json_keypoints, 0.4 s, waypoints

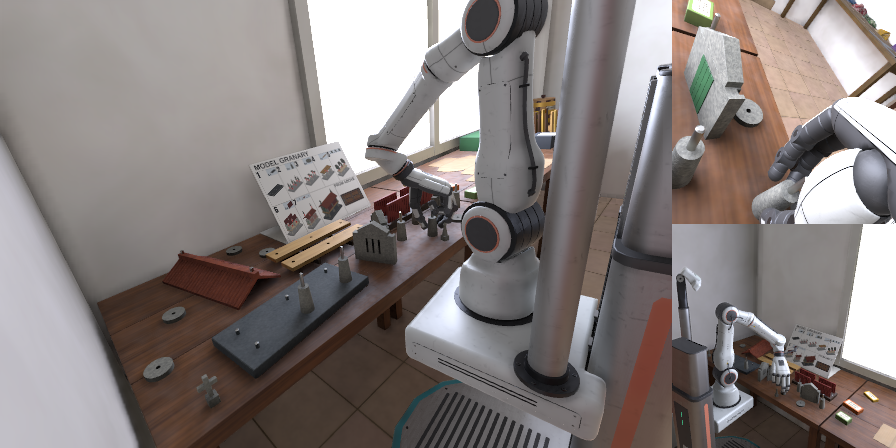R 318 -234 844, -3 -4 -100, -71 -71 5, 28, tips 21 42 177, 34 92 178, 9 90 178, -14 57 93, -31 55 85. Base. Camera -101 631 1255, 64 -67 -38, -75 -65 -13
{"arm": {"points": [321.0, -229.4, 963.9, 334.5, -217.1, 842.9, 300.6, -251.0, 845.2], "thumb": [21.3, 41.8, 176.8], "index": [33.6, 92.4, 177.7], "middle": [8.6, 89.9, 178.0], "ring": [-13.9, 56.8, 93.5], "little": [-30.6, 55.3, 84.8]}, "base": [0.0, 0.0, 0.000]}

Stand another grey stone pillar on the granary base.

{"arm": {"points": [320.1, -228.8, 959.7, 332.0, -218.4, 838.9, 301.9, -248.5, 840.8], "thumb": [21.1, 41.5, 176.9], "index": [33.6, 85.9, 178.3], "middle": [8.6, 85.1, 178.1], "ring": [-14.0, 57.2, 93.2], "little": [-30.4, 55.8, 84.6]}, "base": [-0.2, 0.2, 0.000]}
